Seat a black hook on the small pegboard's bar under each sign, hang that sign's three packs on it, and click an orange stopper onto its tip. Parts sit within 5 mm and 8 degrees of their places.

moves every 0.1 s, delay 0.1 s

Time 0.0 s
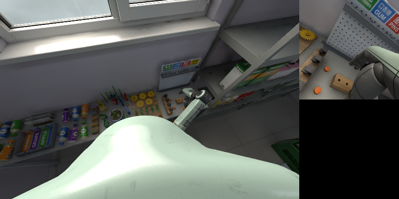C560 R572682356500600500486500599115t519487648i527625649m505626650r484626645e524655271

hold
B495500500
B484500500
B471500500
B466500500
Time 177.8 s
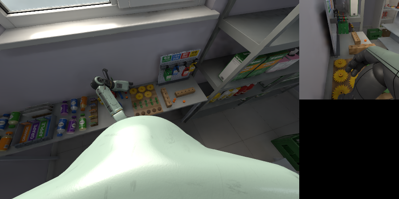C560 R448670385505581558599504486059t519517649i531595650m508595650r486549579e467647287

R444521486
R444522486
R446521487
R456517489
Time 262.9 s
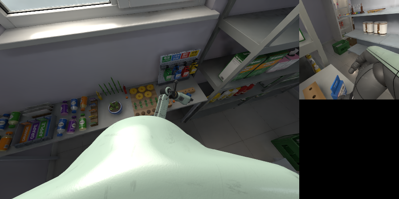C560 R585687366549569553574500433042t519514649i520598650m507552589r487548580e507658273

R511515511500499501500
R509513510
R507510507500500500500
R505507505
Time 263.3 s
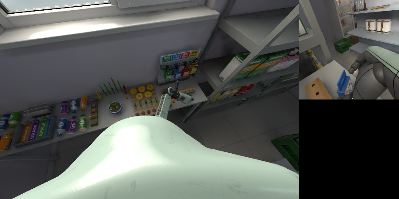C560 R589694371547570554575500434042t519514649i520598650m507552589r487548580e509656277

hold
hold
R500500500
hold
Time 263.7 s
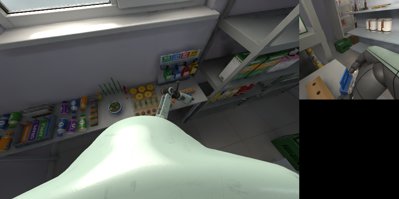C560 R591696373548570554575500434042t519514649i520598650m507552589r487548580e510655279

Rt500503500i500499500
Rt500506500i500495500
hold
Rt500504500i500495500
Rt500504500i500495500
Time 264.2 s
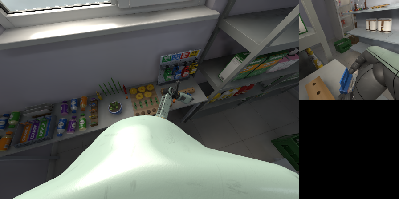C560 R591696373548570554575500434035t519519649i520594650m507552589r487548580e510655279

Ri500495500
Rt501500500i500498500
Rt500505499i500494499m500500499r500500499
Rt501510498i501489498m501500496r500500496
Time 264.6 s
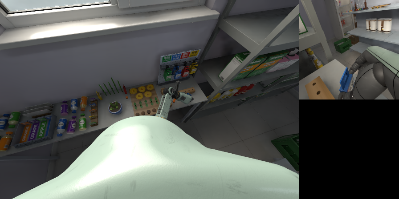C560 R591696373548570554575500434030t520522649i520590650m507552589r487548580e510655279

Rt501513498i501487498
R500499500m500500496r500500496
R500496500m500500496r500500497
R499491500500499500500t501509499i501491499m500500496r500500497
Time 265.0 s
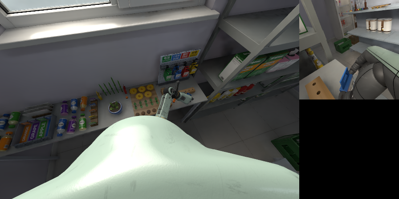C560 R591695373548570554575500434027t520524648i520587650m508552585r487548575e510655279

R497483502500496500500t501507499i501493499m500500496r500501497
R493475505500492500500t500505499i500495499m500500496r500501497
R487468509500485500500t500503500i500496500m500501497
R481463513500478500500t500503500i500497500m500501500r500501499
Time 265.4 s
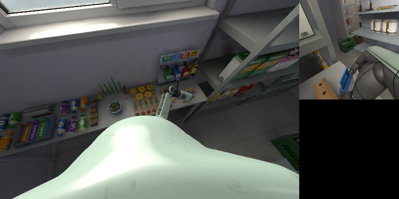C560 R588687374542570558581500441028t519523648i519588650m508552579r487549571e510656277

R478460515501474500500t500502500i501498500m500500502r500500501
R477459517501472500500m500500504r500500503
R477459518500472499500t500502500m500500504r500499504
R477461520500472500500t500501500i500498500m500500504
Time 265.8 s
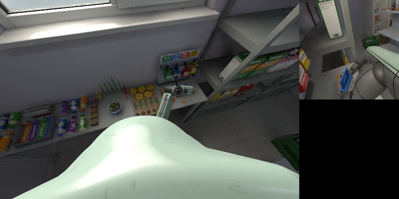C560 R577669382517570570597500476029t519523649i520589650m508553582r487550573e508658270

R479468525501471500500i500499500m500500503r500499503
R483475530501472500500m500500503
R488486528501478500500r500500502
R494494523501485501500
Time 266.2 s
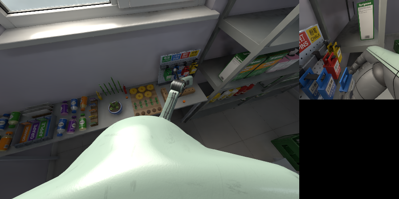C560 R568656394488570571598499517030t519522649i520589650m508553586r487548576e511657273

R497500513500492501500m500500501r500500501
Rr500500501
Rm500500501
Rr500500501
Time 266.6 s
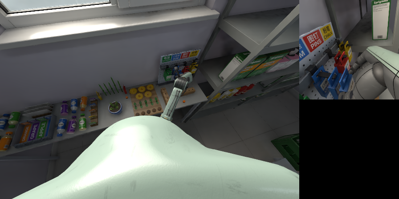C560 R566656398480570569596500527030t519522649i520589650m508553587r487549577e514655277

hold
R500500502m500500501
R499500505
R498500509501501499500
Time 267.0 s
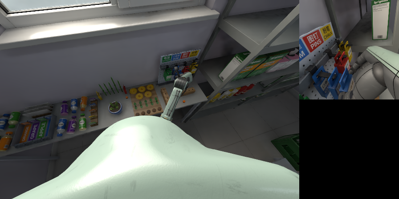C560 R566656398480570569596500527030t519522649i520589650m508553588r487549578e514655277

R497500512
R495500516
R495500518
R496501515
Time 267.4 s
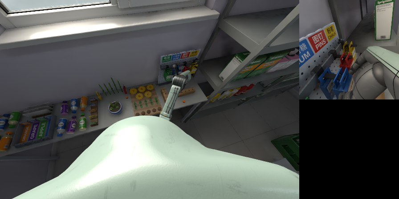C560 R564656405481569570596499527030t519522649i520589650m508553588r487549578e514654281

R497500510
R498500505501500500500
hold
hold
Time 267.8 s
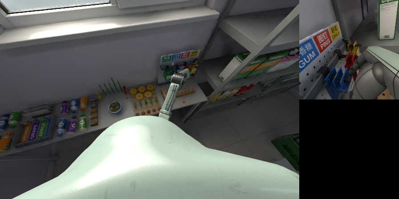C560 R563656409482569570596499527030t519522649i520589650m508553588r487549578e515653284

hold
Rt500501500i500499500
Rt500501500i500499500
Rt500499500i500501500
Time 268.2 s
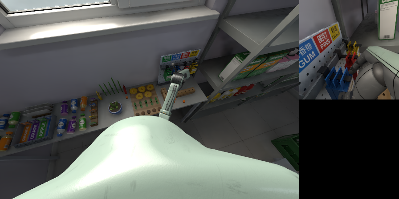C560 R563656408482569570596499527030t519522649i520589650m508553588r487549578e515653284

Ri500501500
Rt500498500i500502500
Rt500498500i500502500
Rt500495500i500505500
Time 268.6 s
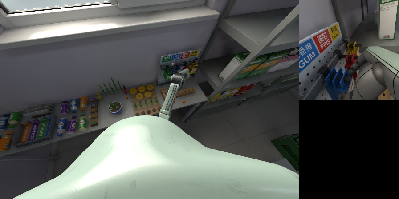C560 R563656409482569570596499527032t519521649i520591650m508553588r487549578e515653284

Rt500497500m500500501r500500501
hold
Rr500500501
R500498498m500500501r500500501
R501495495
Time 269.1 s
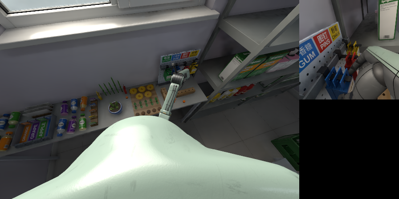C560 R563656408482569570596499527037t519517649i520595650m508553589r487549579e515653284

R503491490
R504485484
R505482483
R504485485i500499500
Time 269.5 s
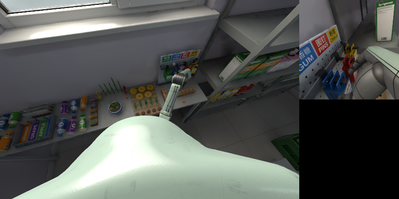C560 R564652404482568571596499526038t519517649i520595650m508553590r487549580e515653282

R502491490
R501496496
hold
hold
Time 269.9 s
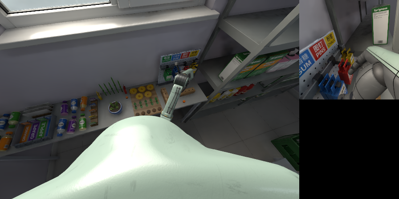C560 R566647400482569570596499526037t519517649i520594650m508553590r487549580e515654281

hold
R493499497t501504500i500495500
R485499492t501507500i500492500
R471500486t500510500i500489500
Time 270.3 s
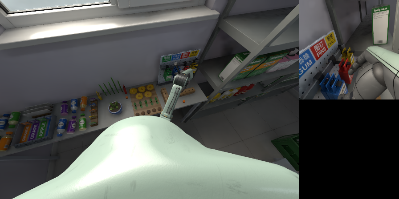C560 R564647399482569570596499526034t519519649i520592651m508553590r487549580e515654280

R458500482499500500500t500511500i501489500
R449500481498499501500t500510500i501489500
R444503482t500510500
R442506486497498502500t500509500i501493500
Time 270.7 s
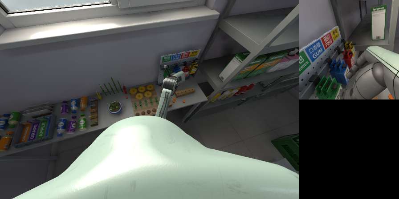C560 R545647391481569569596500527015t520532649i521578651m508553590r487549580e508658273

R441508490496498503500t500508498i501489497m500500499r500500499
R440510494495498503500t500499500i500497500m499500500r500499500
R439512496494497503500t500501500r500500501
R439512497494497504500t500507498i501494498m500500499r500500499
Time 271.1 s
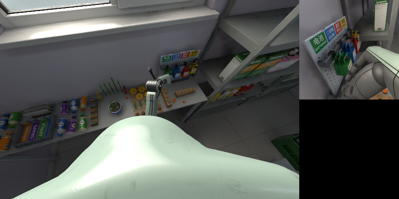C560 R519651387478573565596504528005t520538648i521571650m508553589r487548579e500659267

R440513497495497504500t502520494i503482493m501500496r500500497
R440513497495497504500t500500501i500503500m501500500r499500500
R439513497494497504500m500500502r500500501
R440513499494497504500r500500502
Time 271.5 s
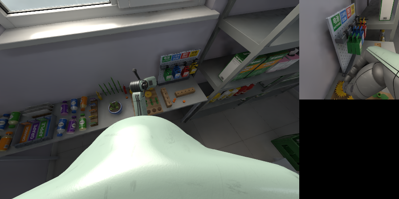C560 R492657385472576559594511531000t520545647i522567648m508552588r486548579e495659267

R441514502494497503500i499503501
R442516505494497503500
R442518508495497504500
R444519511495497504500
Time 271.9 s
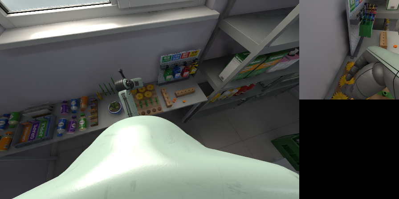C560 R466664386466579551593518533004t520540649i521573650m508553590r486548580e488657273

R447519513495498503500
R457516512496498503500
R470512509497498503500
R485506505
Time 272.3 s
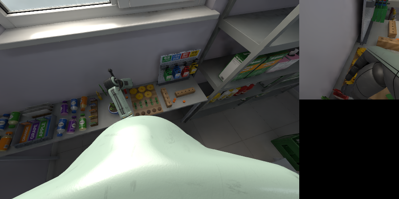C560 R445672391462581545591524534004t520540649i521573650m508553590r486548580e479653281

hold
hold
hold
R500505500
